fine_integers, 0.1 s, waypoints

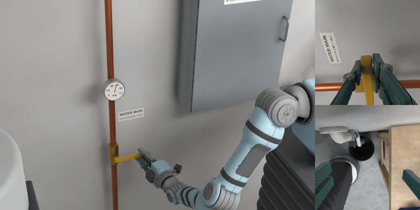R 518 -389 1127, 0 0 -100, 0 -100 0, 120. L 419 477 969, 96 27 3, 1 7 -100, 18. Camera -871 831 2004, 81 -26 -52, -29 -96 2
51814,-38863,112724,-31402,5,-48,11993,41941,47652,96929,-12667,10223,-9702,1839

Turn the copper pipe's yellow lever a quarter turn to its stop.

52080,-38754,112653,-31415,13,2,11999,41850,47644,96884,-13169,10051,-9892,5801
